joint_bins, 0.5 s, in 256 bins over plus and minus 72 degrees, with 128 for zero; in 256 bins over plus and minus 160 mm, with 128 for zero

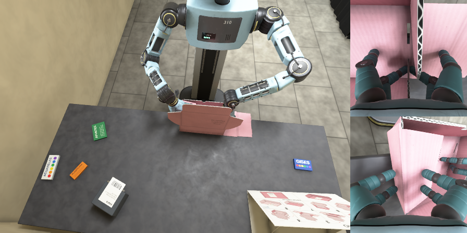R joints 12 29 -23 108 55 -93 -57, 413 -131 808, -1 43 -90, -1 90 43, 44, tips 18 -30 114, 19 30 114, -19 32 115, -19 -30 114. L joints 77 32 -111 103 66 -65 -10, 421 96 766, 10 0 -99, -1 100 0, 112, tips 18 67 130, 19 -67 131, -19 -6 125, -19 7 125. Torso joints 691. Base. Camera 961 -89 1807, -47 -8 -88, -12 99 -3

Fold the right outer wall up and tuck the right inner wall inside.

128 128 128 128 128 128 127 102 128 128 128 128 128 128 128 126 128 128 128 128 128 128 128 128 128 128 128 235 128 128 128 128 128 128 128 128 128 128 128 128 128 128 128 128
